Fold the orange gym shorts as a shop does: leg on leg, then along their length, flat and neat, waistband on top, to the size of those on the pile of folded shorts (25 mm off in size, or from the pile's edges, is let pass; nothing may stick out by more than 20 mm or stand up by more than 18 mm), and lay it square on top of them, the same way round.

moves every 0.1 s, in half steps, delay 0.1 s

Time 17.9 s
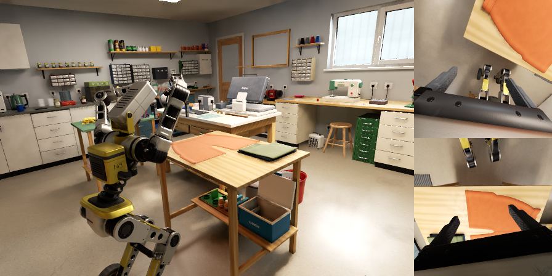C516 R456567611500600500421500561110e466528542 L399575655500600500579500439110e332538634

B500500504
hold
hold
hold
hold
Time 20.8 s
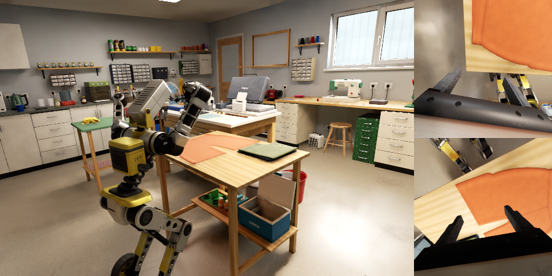C516 R472581623500600500458500591088e493531554 L418587682500600500543500410088e350545663

R501534474500534500495e520508480 L507530515500534500495
R501536474500536500500e525516483 L507530515500534500500
R501538474498536501495e524514482 L508532514500534500495
R501536474498536501500e518510481 L509532516500536500500
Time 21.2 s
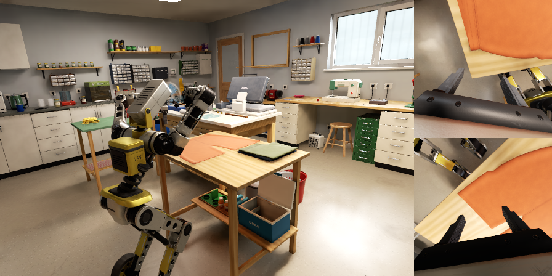C516 R472589618500600500484500599078e498533550 L419594686500600500518500402078e351549666

R499536473500538500495e521514481 L509532516502536499495
R501538472500538500500e519514478 L509532516502536499500
R502538473500538500495e515512481 L508532514500536500495
R501538474500538500500e518514484 L507532515500536500500
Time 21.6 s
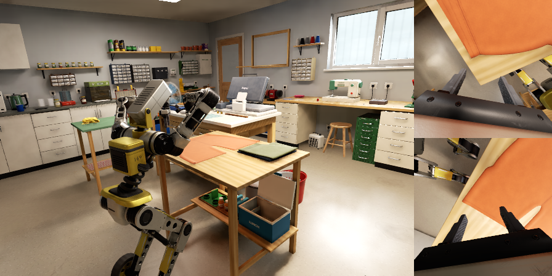C516 R472598612500600500513500599068e501536546 L421601689500600500490500401068e353552669

R499538473500536500496e522520486 L508532517500536500495
R499536473500536500500e518514484 L509530516500534500500
R501534474500536500495 L508530514500534500496
R501534474500534500500e511510484 L507530512500534500500
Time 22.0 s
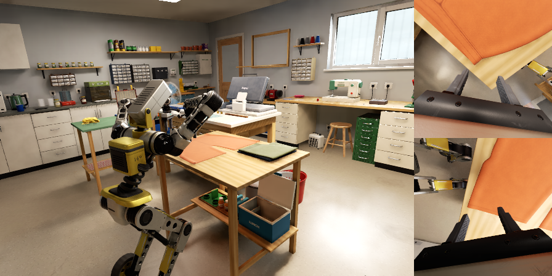C516 R472606606500600500540500592059e505539543 L423608693500600500463500407059e354556671

R502534476500532500496e518518487 L507530515500532500496
R502532476500532500500e514516489 L508526514500530500500
R500530477500530500496e513514490 L507526512500530500496
R500530480500528500500e511512492 L506526511500528500500
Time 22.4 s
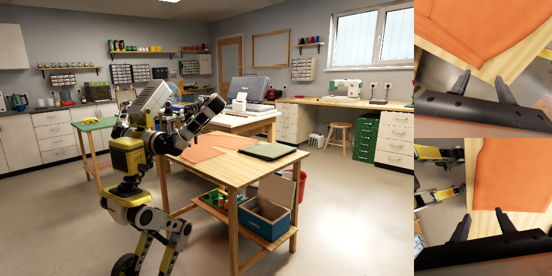C516 R473613600500600500561500579051e508542540 L425614696500600500442499418051e356560673

R501528482500528500500e511514492 L506524511502526499497
R501524482500526500500 L506520511502524499500
R499522483500522500495 L504518509500522500500
R499520486500520500500 L506518508500520500500
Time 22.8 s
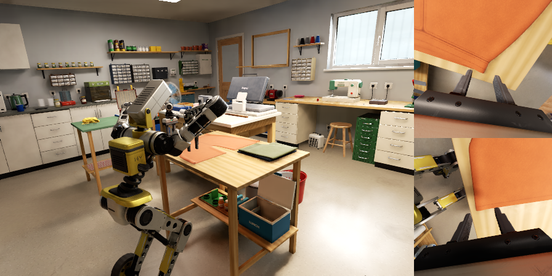C516 R473619596500600500576500565046e510544538 L426619698500600500428500431048e358563675

R500518487500518500500e509512496 L505516506500516500500
R501510492 L502508503500508500500
L501502502500502500497
L498500501500500500497
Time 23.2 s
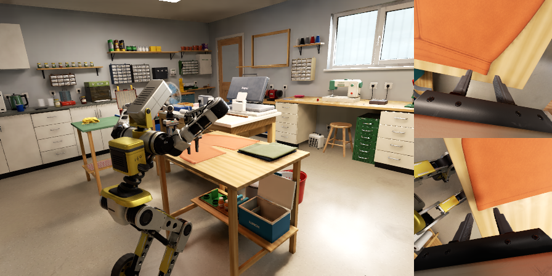C516 R473621595500600500581500559046e511546537 L427621699500600500423500437045e359564675

hold
hold
hold
R500510500 L500508500
R500520500 L500518500
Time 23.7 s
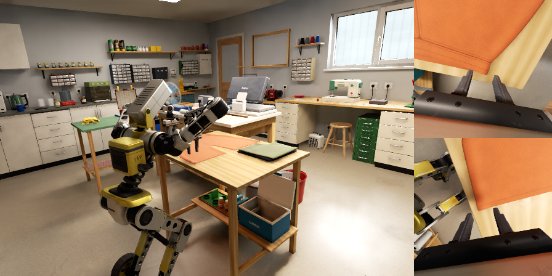C516 R473622595500600500581500559046e511546537 L426622699500600500423500437045e358564675

R500526500 L500526500
R500528500 L500530500
R500532500 L500532500
R500534500 L500534500
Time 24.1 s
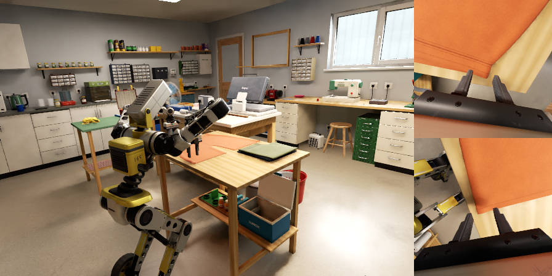C516 R473628595500600500580500559046e513548540 L427628699500600500423500437045e358567676

R500532500498502501500e512518516 L500534500e500506503
R500530500e517526515 L500530500
R500526500e514520512 L502524499502502499500
R498520501 L500522500
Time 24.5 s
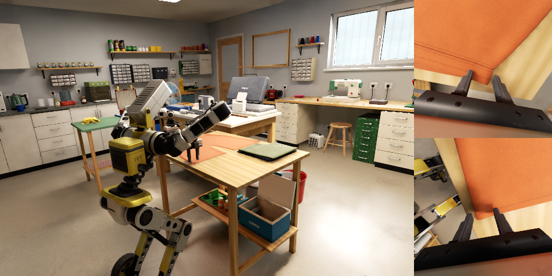C516 R473635595500600499581501559046e515552544 L427635699500600500422500437045e359568677

R500512500 L500512500
R500504500
hold
hold
hold
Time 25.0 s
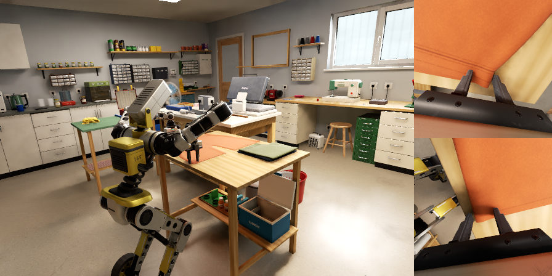C516 R473637595500600499581501559046e516553545 L427637699500600501422501437045e359569677

R500502500 L500502500
R500504500 L500504500
R500504500
R500504500 L500502500
R500506500 L500504500
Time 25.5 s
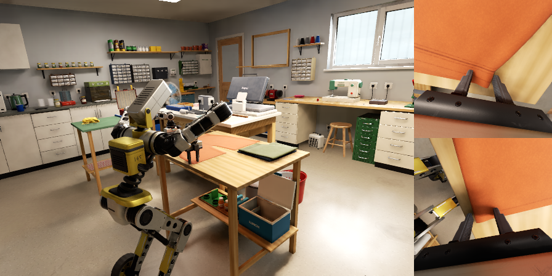C516 R473637595500600499581500559046e516553545 L427637699500600501422501437045e359569677

hold
L500504500
L500506500
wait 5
R500506500501498502496 L500506500498500501497
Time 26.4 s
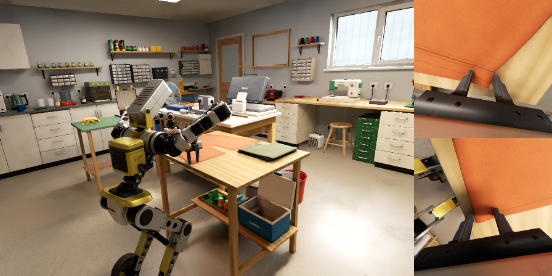C516 R473638595500600500581500558046e516553545 L427637699501600501422501437045e358569677

R501504502 L501506502
R503504500498500501495 L502506503498500501494
R504504502 L502506503
R504504502498500501495 L501506502498500501497
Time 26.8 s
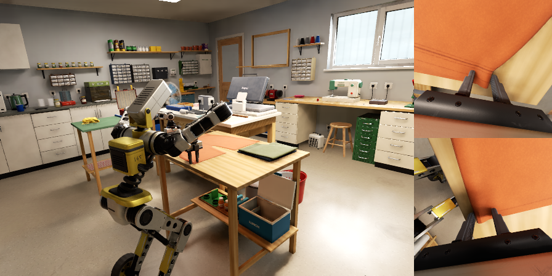C516 R473638595500600500581500559038e516553545 L427637699501600501422501437037e359570677

L504506502
R504504502498500501497 L502506503498500501495
R505506504 L502506503
R504504502498500501495 L502506503501500502496
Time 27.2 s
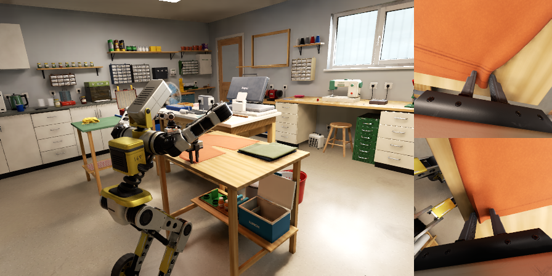C516 R474638596500600500581500559030e516553545 L428637700501600500422501437029e360570677

R504504502 L502508503
R504506502500500500496 L502508503498500501496
R505506504 L502506503
R504504502498500501496 L502506503498500501496
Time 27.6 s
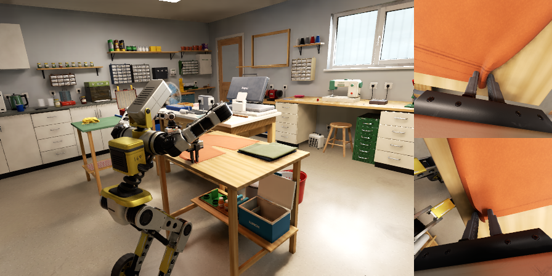C516 R475638596500600500581500559021e516553545 L428637700501600500422501437021e361570678

R505506504 L504508505
R504506502500500500496 L502506503501500502496
R504506502500500500500 L502506503
R504506502498500501493 L502506503498500501493
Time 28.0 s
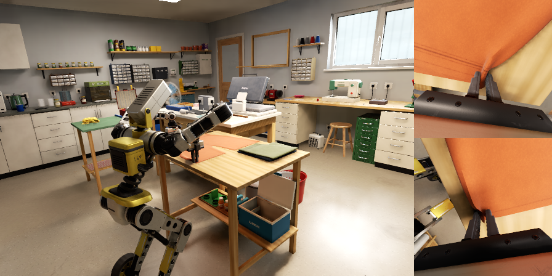C516 R475637597500600500581500559014e516554545 L429637701501600501422501437014e362570678

R506506505498500501493 L505508506498500501493
L505508506500500500495
R504508502 L502506503501500502495
L501508502501500502495
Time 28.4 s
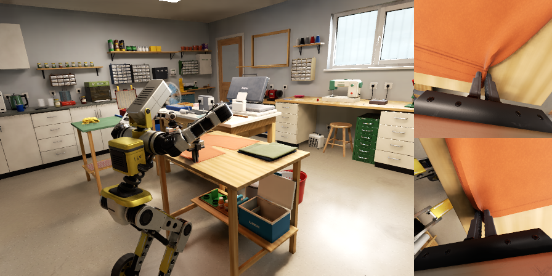C516 R476637597500600500581500559008e516554545 L430637701501600500422501437009e363570678

L501508502
R503506500
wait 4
R503504500
R504492502502500499500 L501502502
R505478504 L501494502499500498500
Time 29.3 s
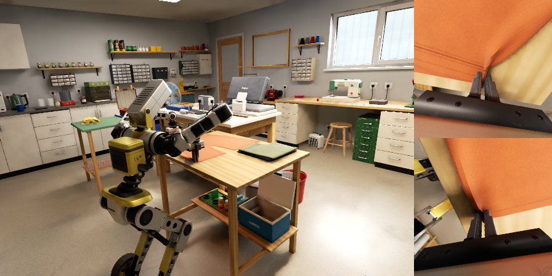C516 R476637597500600500581500559006e516554544 L430637701500600501422501437009e363570678

R504466502502500499495 L501486502
R504458502 L502478503500498497500
R505456504500500497500 L504474505
R508454507 L504472505503500498500
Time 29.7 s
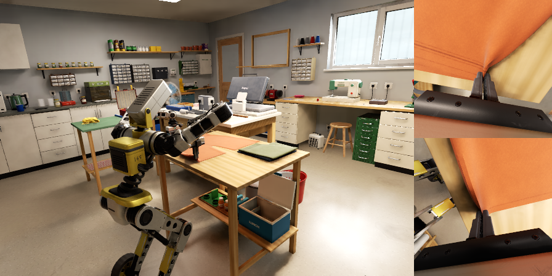C516 R477629598501600501581499559003e515552540 L430633702502600501423502437005e362569677

R509450508502500499500 L505472504
R512448509503500498500e489484483 L506470505503500498500
R514446512e486482485 L508468507502500496500
R515446513500500497500 L509468508502500496500
